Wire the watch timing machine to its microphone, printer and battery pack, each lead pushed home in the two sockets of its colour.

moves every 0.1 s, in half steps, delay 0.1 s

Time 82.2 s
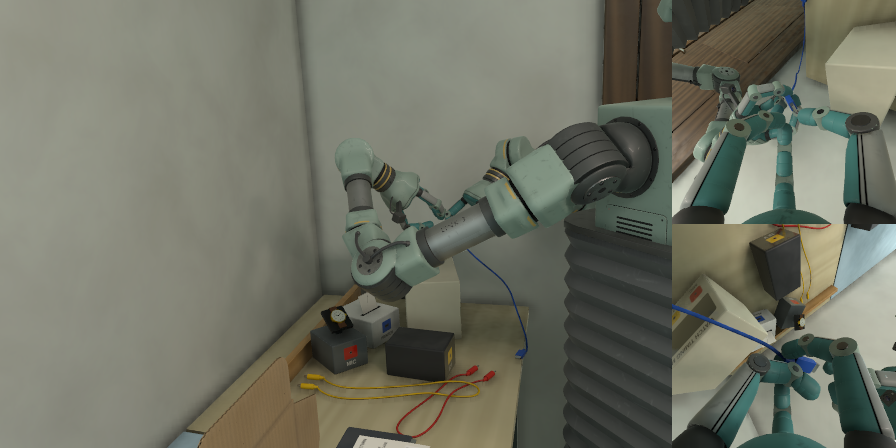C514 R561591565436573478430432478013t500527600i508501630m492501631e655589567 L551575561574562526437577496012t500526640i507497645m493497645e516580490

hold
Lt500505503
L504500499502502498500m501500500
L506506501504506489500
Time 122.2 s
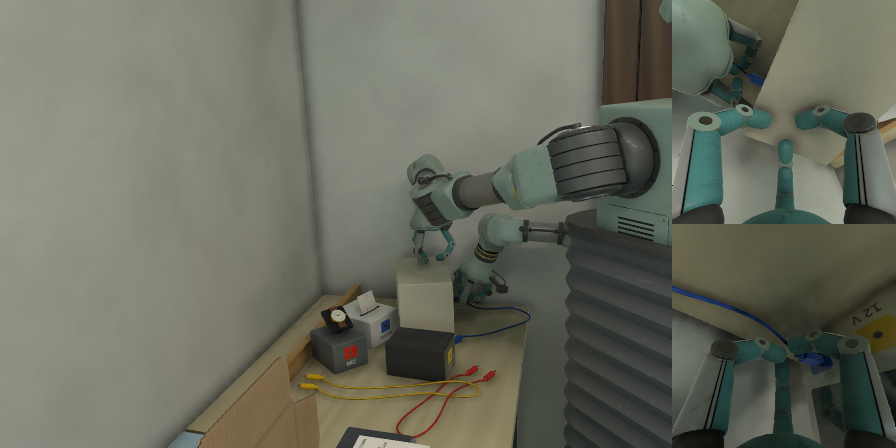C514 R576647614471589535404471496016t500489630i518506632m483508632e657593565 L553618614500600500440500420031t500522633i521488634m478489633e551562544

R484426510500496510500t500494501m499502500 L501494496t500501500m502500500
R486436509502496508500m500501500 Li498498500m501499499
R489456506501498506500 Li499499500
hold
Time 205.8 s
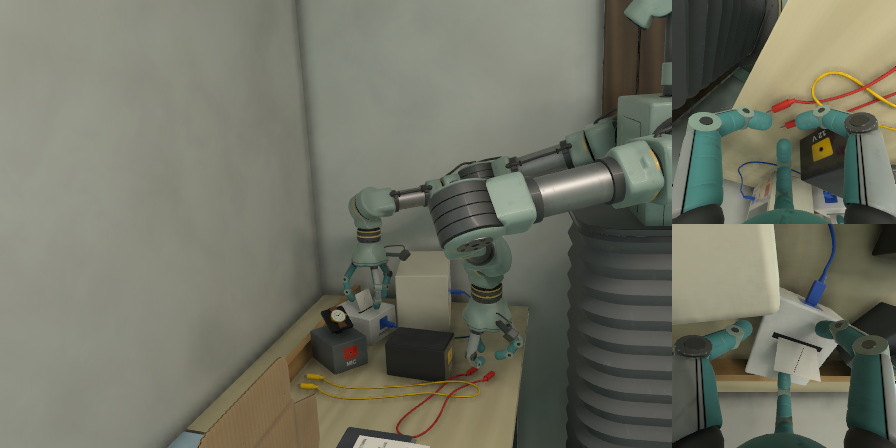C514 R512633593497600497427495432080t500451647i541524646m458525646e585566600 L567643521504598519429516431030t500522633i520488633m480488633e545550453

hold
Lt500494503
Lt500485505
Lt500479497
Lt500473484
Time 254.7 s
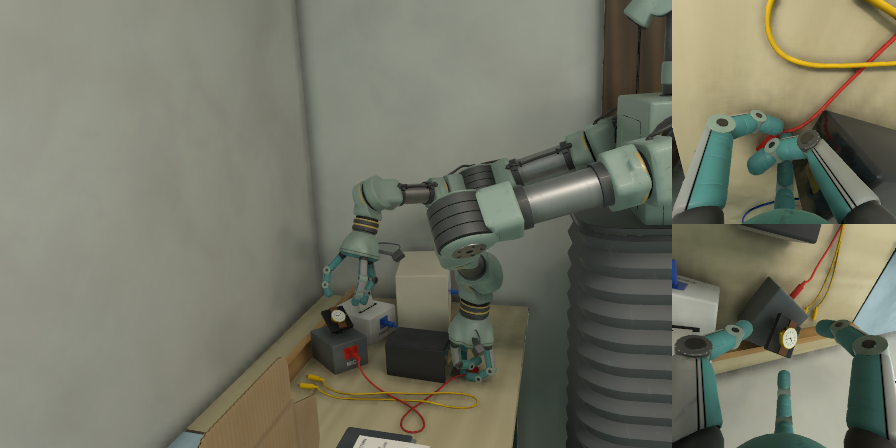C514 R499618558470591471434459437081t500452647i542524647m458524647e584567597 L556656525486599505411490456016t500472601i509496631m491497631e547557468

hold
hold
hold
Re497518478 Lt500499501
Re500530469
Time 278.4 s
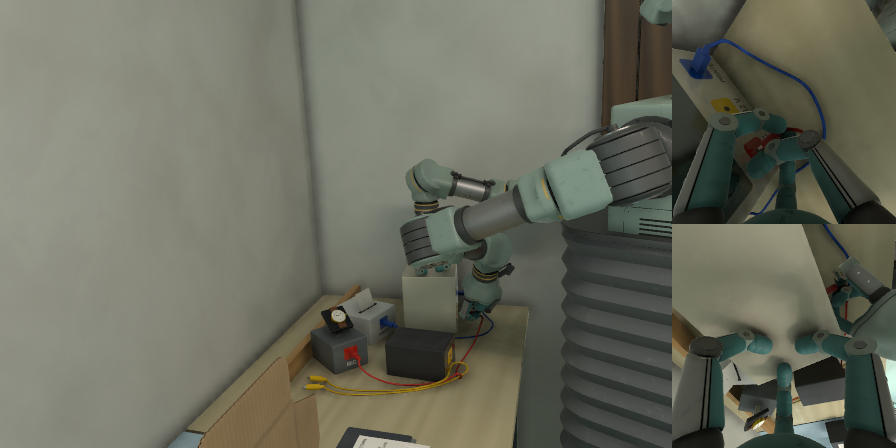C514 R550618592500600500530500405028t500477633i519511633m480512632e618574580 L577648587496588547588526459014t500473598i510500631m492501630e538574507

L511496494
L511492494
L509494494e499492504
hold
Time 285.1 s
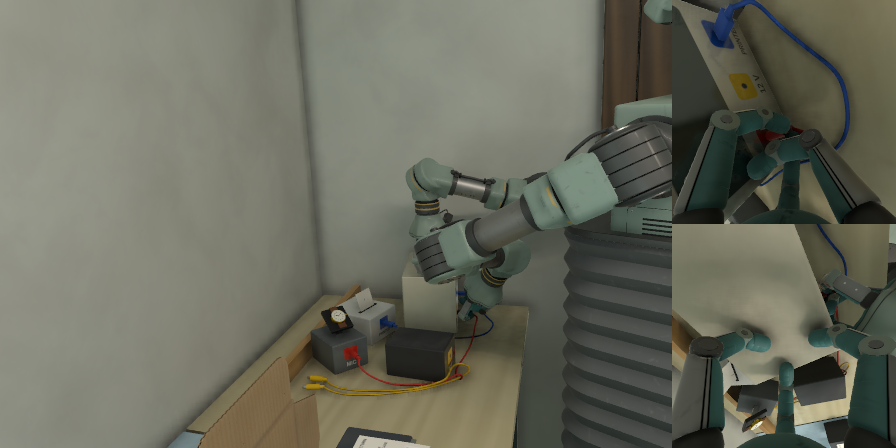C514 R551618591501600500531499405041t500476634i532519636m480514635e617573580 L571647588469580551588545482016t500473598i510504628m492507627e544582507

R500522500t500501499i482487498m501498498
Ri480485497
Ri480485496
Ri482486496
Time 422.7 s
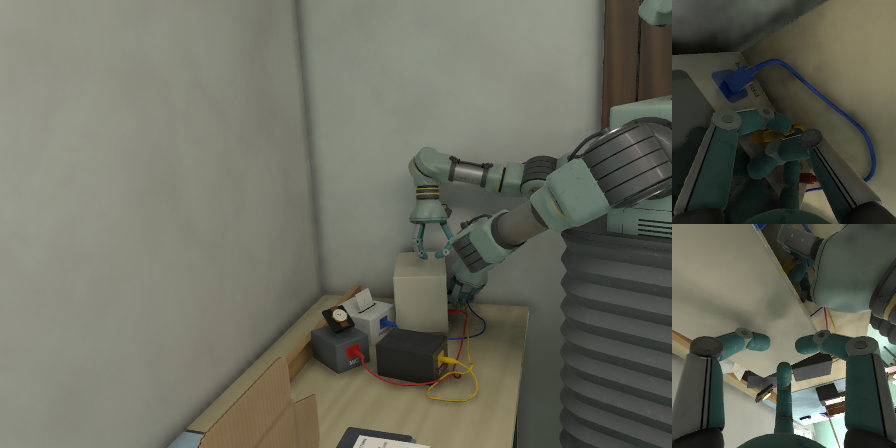C514 R551612601494597476531479407030t500475635i519511633m481511633e620564588 L568648607468591527592537486016t500474598i510505628m491506627e567583524

hold
Rt500501499
R494494501504500501500
R477488509509498506500
R459484517519498514500
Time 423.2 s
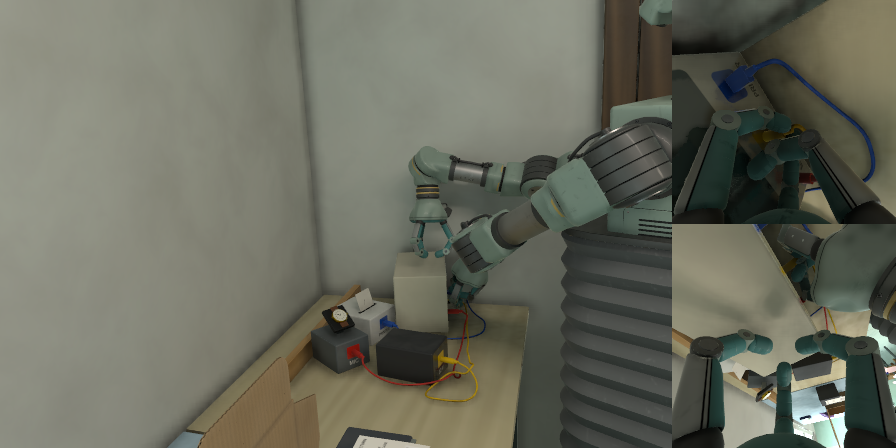C514 R551612601494597477531480407028t500478633i519511633m481511633e620564588 L568648607468591527592537486016t500473597i510505628m491506627e567583524

R444486524529496522500
R439494529534498527500
R439500529534496527500
R444508526532498524500
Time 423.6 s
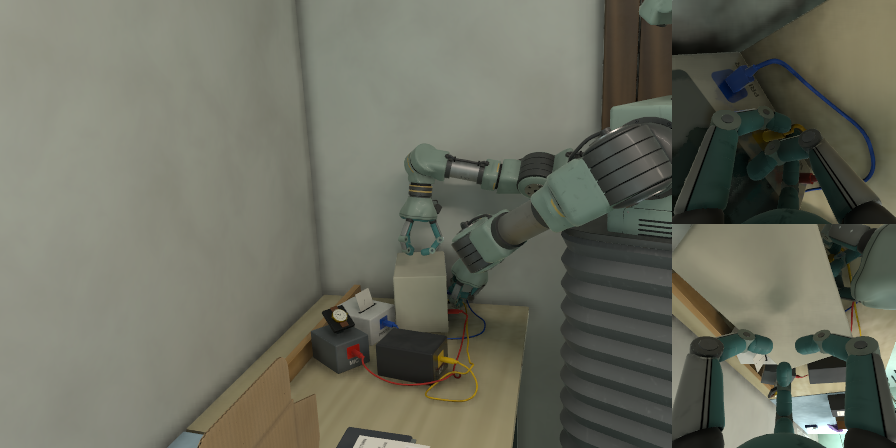C514 R541610606483598491534497406028t500478633i519511633m481511633e617562587 L568648607468591527592537486016t500473597i510505628m491506627e567583524

R452510523525498519500
R466510515517498513500
R482504510
hold
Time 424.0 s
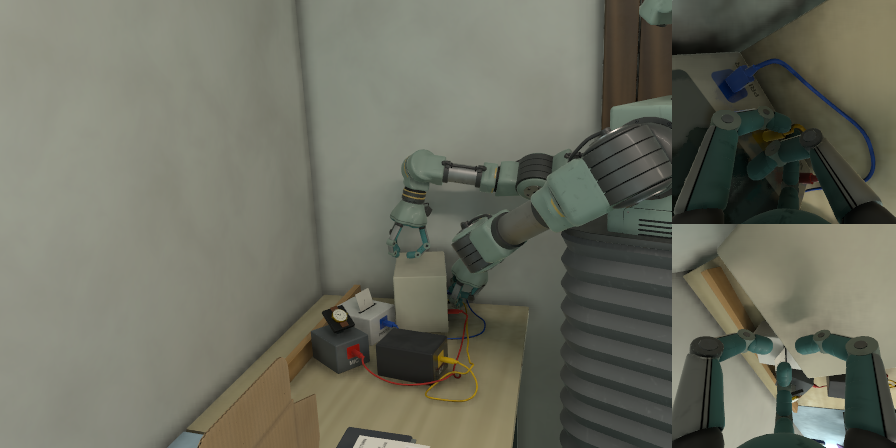C514 R534612610474597502534511407028t500478633i519511633m481511633e615562585 L568648607468591527592537486016t500473597i510505628m491506627e567583524

hold
R503496495
hold
Rt500490506i490494503m507496504
Rt500486507m489506507
Rt500487506i484491487m486508507
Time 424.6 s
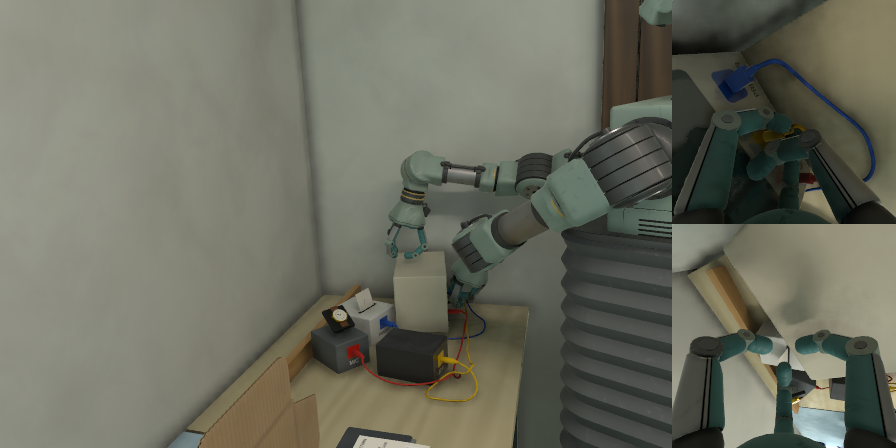C514 R532612611473596504535513407028t500476634i518510634m482511634e615561584 L568648607468591527592537486016t500473597i510505628m491506627e567583524

Ri483490486m482510507
Rt500497501i484491485m487507505
Rt500498501i487493484m491505505
Ri488493483m492505504
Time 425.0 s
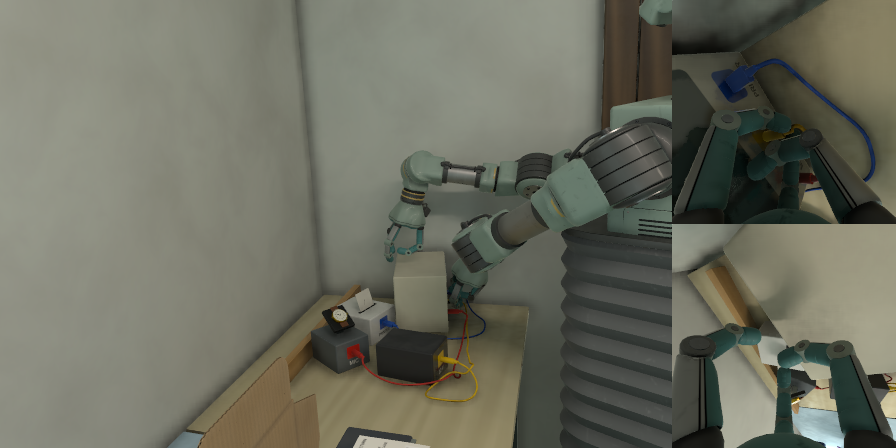C514 R532612611473596504535513407034t500464640i501501624m468519642e615561584 L568648607468591527592537486016t500473597i510505628m491506627e567583524

Ri490494482
Ri491495484
Ri493496487
Ri496498492
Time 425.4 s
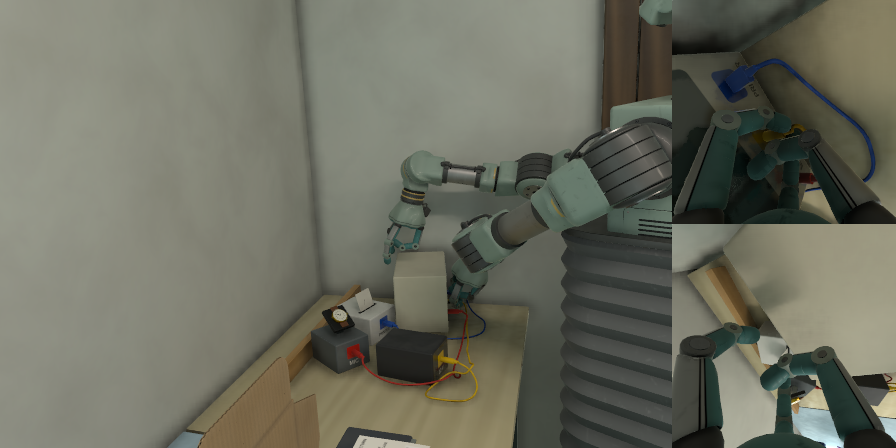C514 R532612611473596504535513407052t500462640i486492603m459524647e615562584 L568648607468591527592537486016t500473597i510505628m491506627e567583524

hold
hold
hold
hold
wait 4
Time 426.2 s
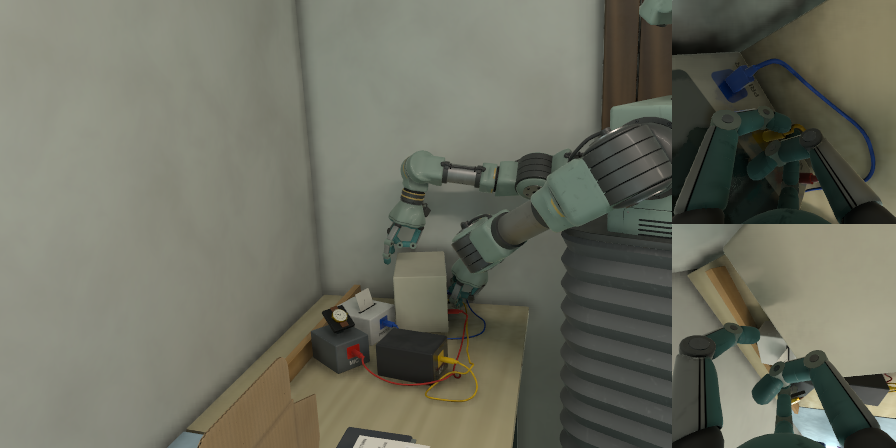C514 R532612611473596504535513407055t500462640i482490595m458524647e615561584 L568648607468591527592537486016t500473597i510505628m491506627e567583524

hold
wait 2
R502510500500496500500
R501524504500492500500
R501540504
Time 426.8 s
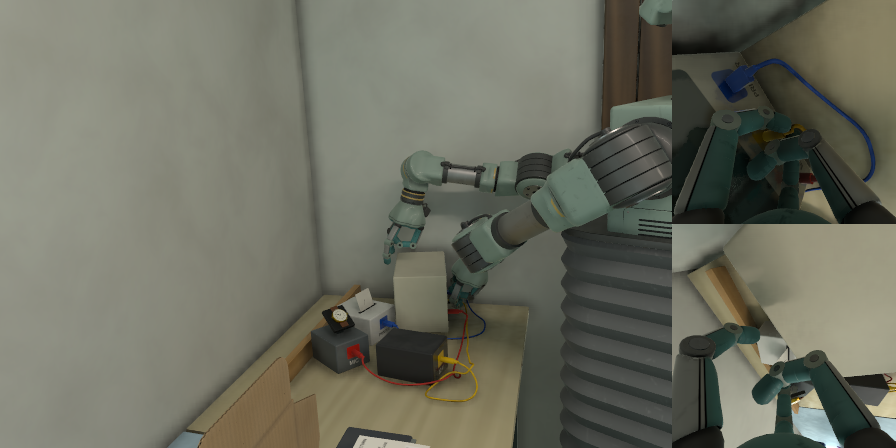C514 R532613611473596504535513407055t500462640i482490595m458524647e615561584 L568648607468591527592537486016t500473597i510505628m491506627e567583524

R502546502
R505542497
R509534494
R513518493
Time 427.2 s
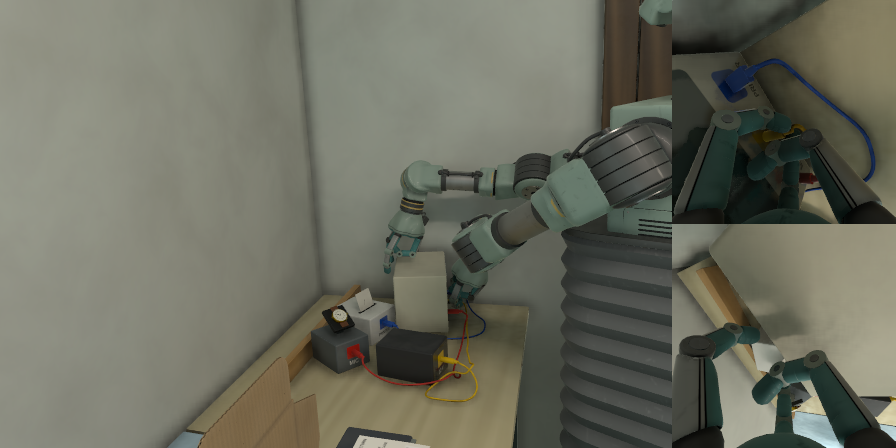C514 R532620612473596502538513408055t500462640i482490595m458524647e613562582 L568648607468591527592537486016t500473597i510505628m491506627e567583524

R515508495
R513500495
hold
R507496494t500501498
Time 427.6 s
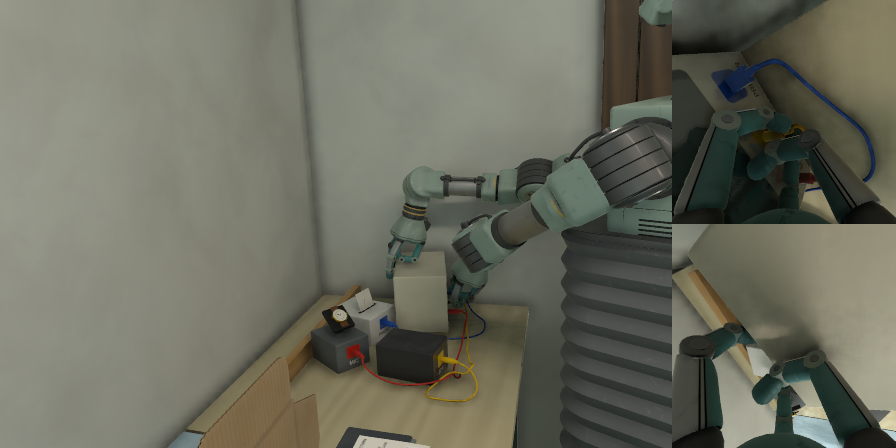C514 R533623612473596503538513408055t500462641i482490595m458524647e615565583 L568648607468591527592537486016t500473597i510505628m491506627e567583524

Rt500502497
hold
hold
R507494496 L493498497
R509494496 L485498499
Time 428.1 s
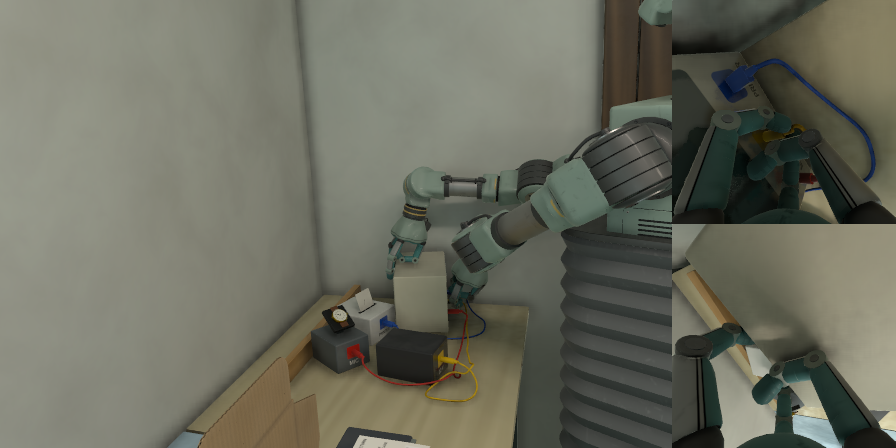C514 R533623611473596502538513408055t500462639i482490595m458524647e615565583 L568648607468591527592537486016t500473597i510505628m491506627e567583524

R513496495 L476498503
R515496495 L470500504500498502500
R518498496502500500500 L466500505501498504500t500499504i497497501
R520498498t500505498 L462500504i497495502m503495502
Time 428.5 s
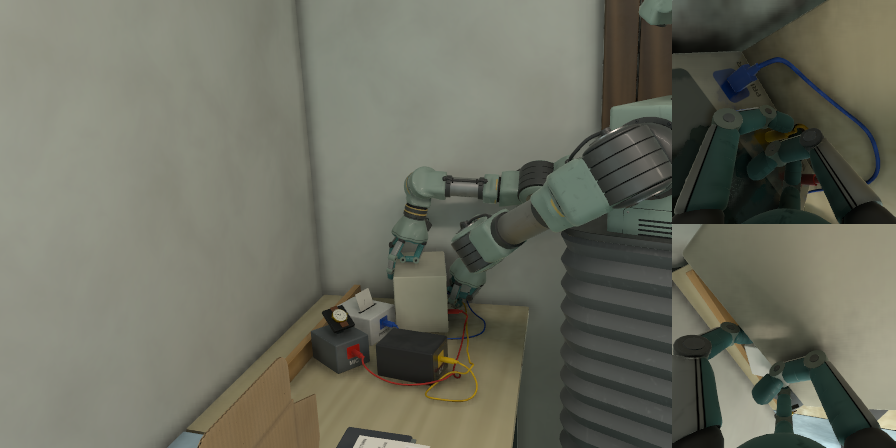C514 R534623611472596502538513409057t500459639i482490595m458524647e616566583 L567648608468591528592536485019t500473597i510508627m491510625e567583525

R522500497 L458500503t500499499i497495501m503496501
R522502499m501504499 L453500502t500500497
Rm502507499 Lt500501498
Rm503510499 L457498499t500500496
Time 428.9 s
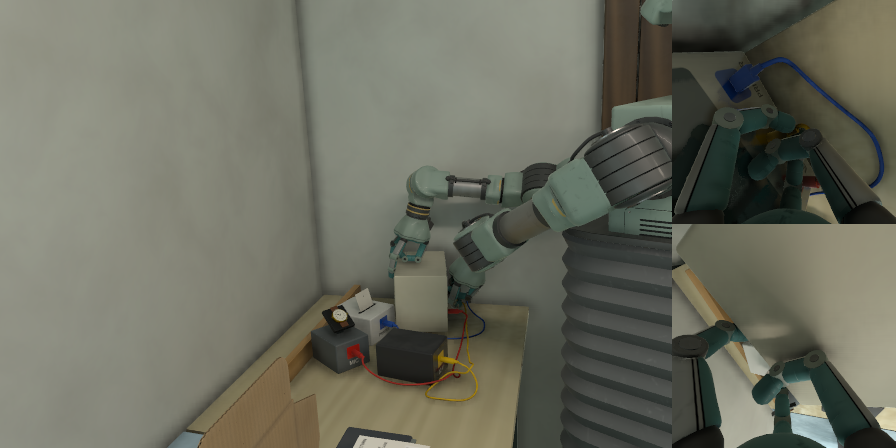C514 R535622610472596502539514409060t500454640i482490595m457521647e618568584 L567649609467590529591538486019t500475596i510510625m491512623e568583525

Rm504513499
Rm505515499
hold
hold
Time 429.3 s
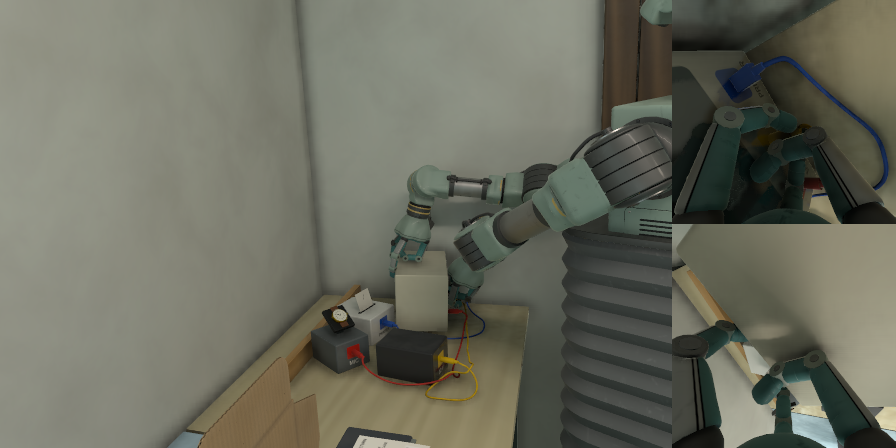C514 R535622610471596502539514409060t500455640i482490595m457524646e618568585 L566649609467590529591538486019t500478594i511511625m491513622e568583525

Rm501500501
L460496496
R520510498m502500502 L457496499t500493502m502495503
R522512499m504502502 L455496499i496497500
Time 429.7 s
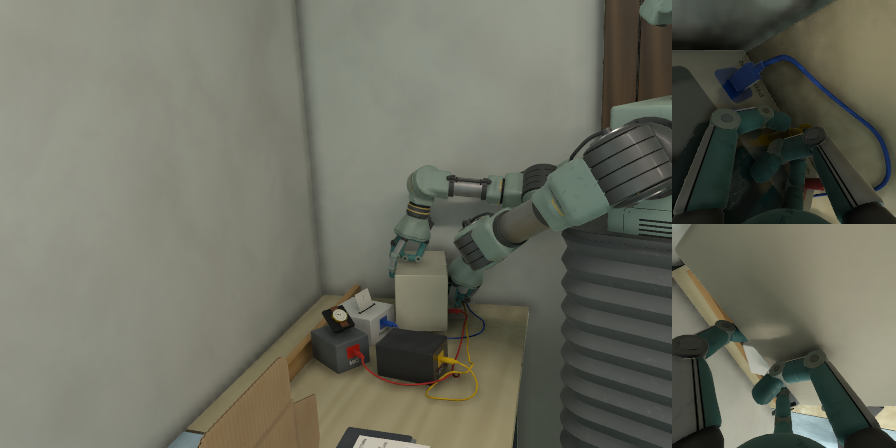C514 R535622610471596502539514409060t500455640i482490595m456523647e618568585 L566649610466590528591539486017t500479594i511506629m492514621e568582526

R522516499m505504501 L451496500i497497500
R523516501m507508499 L449496501t500493501i497497501
R523516501 Li497497500
Lt500492500i497497500m501496502
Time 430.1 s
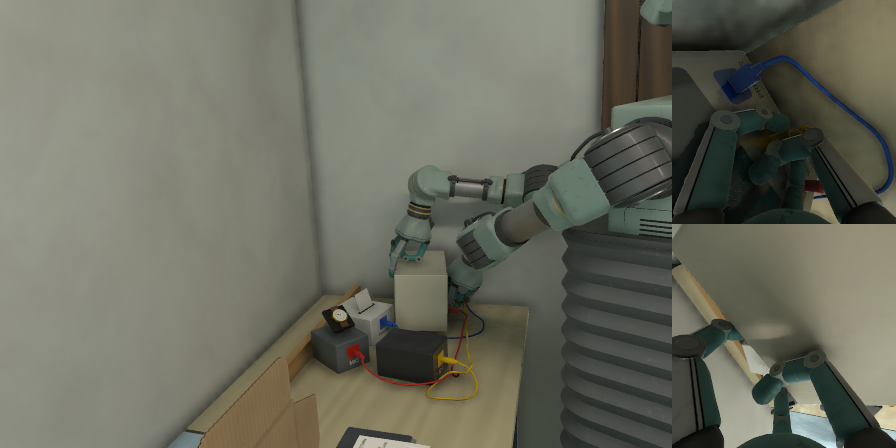C514 R535622610471596502540514409062t500451640i482490595m456520648e619569585 L565650610465589529591540487017t500478592i510503630m492515621e569582526

Rm503506499
Rm504510498 L452490496
Rm506514498
Rm507517497
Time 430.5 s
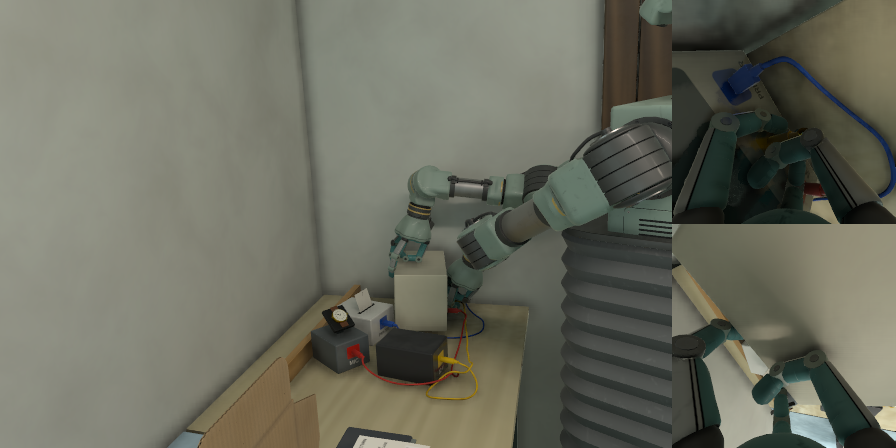C514 R535622610471596502540514410062t500451640i482490595m456520646e619569585 L565650611464589529590541488016t500477590i509500630m491514622e570582526

Rm507517498
R520514500m508517499 L462488494
R516512501 L470488492
R513510501 L480488492
